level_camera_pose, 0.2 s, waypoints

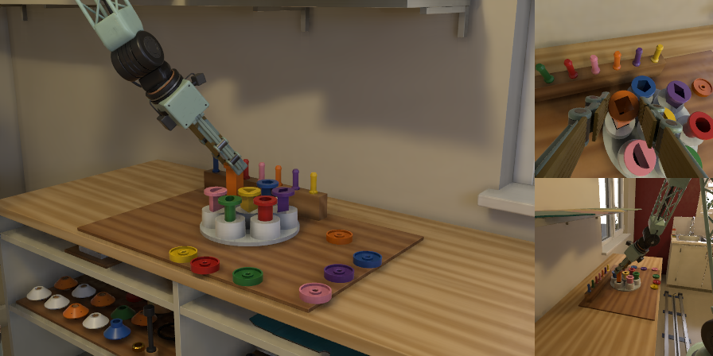R -88 383 1517, 57 77 31, 47 0 -88, 49. Base. Camera 1423, 0 27 96, 100 0 0
R478596629557577531547500412049 B500500500

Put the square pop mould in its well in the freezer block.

R478597630557577531547500412039
